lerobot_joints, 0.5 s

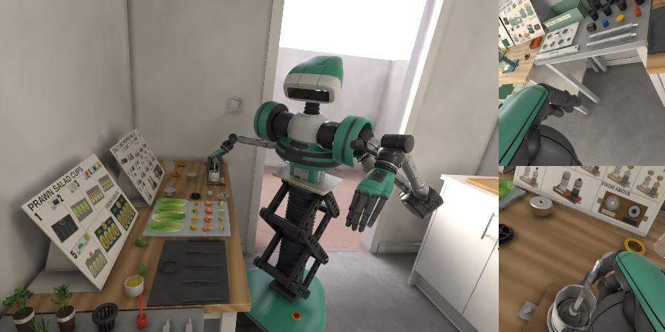R joints -52 -2 68 128 80 -61 -11, 133 -495 855, 23 30 -93, 80 -60 0, 34, tips 15 13 124, 15 79 125, 7 45 63, -11 42 56, -22 42 51. L joints -6 56 43 134 67 -97 18, 371 385 1064, 0 0 -100, -100 0 0, 96, tips 15 12 123, 21 -106 124, 4 -106 125, -13 -107 122, -28 -104 102. Torso joints 270. Base. Camera 1053 570 1397, -71 -62 -33, -68 73 10
{"right_j1.pos": -52.4, "right_j2.pos": -1.6, "right_j3.pos": 68.1, "right_j4.pos": 128.2, "right_j5.pos": 79.9, "right_j6.pos": -61.4, "right_j7.pos": -10.6, "right_grip.pos": 35, "right_thumb_x.pos": 15.2, "right_thumb_y.pos": 13.2, "right_thumb_z.pos": 124.4, "right_index_x.pos": 15.3, "right_index_y.pos": 79.2, "right_index_z.pos": 125.4, "right_middle_x.pos": 6.5, "right_middle_y.pos": 45.0, "right_middle_z.pos": 62.7, "right_ring_x.pos": -10.5, "right_ring_y.pos": 42.4, "right_ring_z.pos": 55.9, "right_little_x.pos": -22.0, "right_little_y.pos": 41.8, "right_little_z.pos": 51.1, "left_j1.pos": -6.0, "left_j2.pos": 56.0, "left_j3.pos": 42.8, "left_j4.pos": 134.0, "left_j5.pos": 66.9, "left_j6.pos": -97.4, "left_j7.pos": 17.8, "left_grip.pos": 100, "left_thumb_x.pos": 15.1, "left_thumb_y.pos": 12.0, "left_thumb_z.pos": 123.1, "left_index_x.pos": 21.1, "left_index_y.pos": -105.7, "left_index_z.pos": 124.2, "left_middle_x.pos": 4.0, "left_middle_y.pos": -106.2, "left_middle_z.pos": 125.3, "left_ring_x.pos": -12.5, "left_ring_y.pos": -106.9, "left_ring_z.pos": 121.5, "left_little_x.pos": -28.1, "left_little_y.pos": -104.4, "left_little_z.pos": 102.2, "t1.pos": 270.3, "forward.pos": 0.0, "left.pos": 0.0, "turn_left.pos": 0.0}

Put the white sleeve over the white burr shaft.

{"right_j1.pos": -52.6, "right_j2.pos": -1.7, "right_j3.pos": 67.3, "right_j4.pos": 127.7, "right_j5.pos": 79.7, "right_j6.pos": -60.5, "right_j7.pos": -11.3, "right_grip.pos": 37, "right_thumb_x.pos": 15.4, "right_thumb_y.pos": 11.3, "right_thumb_z.pos": 124.5, "right_index_x.pos": 15.3, "right_index_y.pos": 81.2, "right_index_z.pos": 125.5, "right_middle_x.pos": 6.6, "right_middle_y.pos": 45.1, "right_middle_z.pos": 62.6, "right_ring_x.pos": -10.7, "right_ring_y.pos": 42.7, "right_ring_z.pos": 55.6, "right_little_x.pos": -21.6, "right_little_y.pos": 41.8, "right_little_z.pos": 51.0, "left_j1.pos": -6.0, "left_j2.pos": 56.1, "left_j3.pos": 42.9, "left_j4.pos": 134.0, "left_j5.pos": 67.0, "left_j6.pos": -97.5, "left_j7.pos": 17.8, "left_grip.pos": 100, "left_thumb_x.pos": 15.1, "left_thumb_y.pos": 12.0, "left_thumb_z.pos": 123.1, "left_index_x.pos": 21.1, "left_index_y.pos": -105.7, "left_index_z.pos": 124.2, "left_middle_x.pos": 4.0, "left_middle_y.pos": -106.2, "left_middle_z.pos": 125.3, "left_ring_x.pos": -12.5, "left_ring_y.pos": -106.9, "left_ring_z.pos": 121.5, "left_little_x.pos": -28.1, "left_little_y.pos": -104.4, "left_little_z.pos": 102.2, "t1.pos": 270.0, "forward.pos": 0.0, "left.pos": 0.0, "turn_left.pos": 0.0}
